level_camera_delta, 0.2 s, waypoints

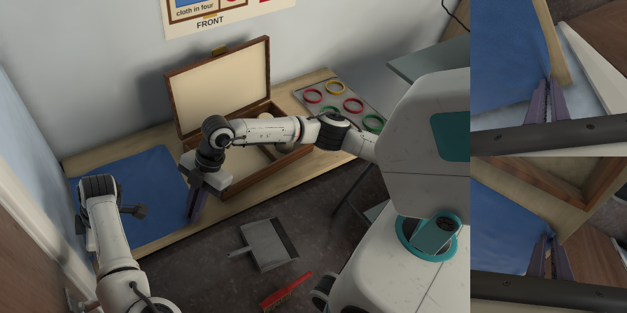R -96 816 472, -27 92 -29, 79 3 -61, 10. L -313 817 369, -25 97 -4, 26 3 -97, 8. Base. Camera 1652, 2 77 64, 100 -2 0

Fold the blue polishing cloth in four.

R495503504499501499495 L498504504499500500495 B500500500
